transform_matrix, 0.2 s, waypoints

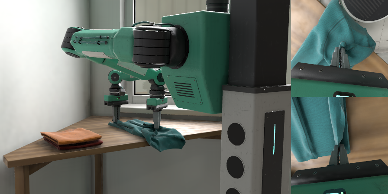R 704 17 32, 0 0 -100, 1 100 0, 3. L 421 -24 45, 0 0 -100, -47 88 0, 3. Base. Camera -809 863 347, 82 -55 -12, -56 -83 1
right matrix: -1.000 0.011 -0.001 0.704 0.011 1.000 0.000 0.017 0.000 0.000 -1.000 0.032; gripper: 0.003
left matrix: -0.883 -0.470 -0.001 0.421 -0.470 0.883 0.002 -0.024 0.000 0.003 -1.000 0.045; gripper: 0.003
base: 0.000 0.000 0.000

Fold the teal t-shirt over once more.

right matrix: -1.000 0.012 -0.001 0.705 0.012 1.000 -0.002 0.016 0.001 -0.002 -1.000 0.032; gripper: 0.001
left matrix: -0.882 -0.472 -0.002 0.419 -0.472 0.882 0.002 -0.032 0.000 0.003 -1.000 0.044; gripper: 0.001
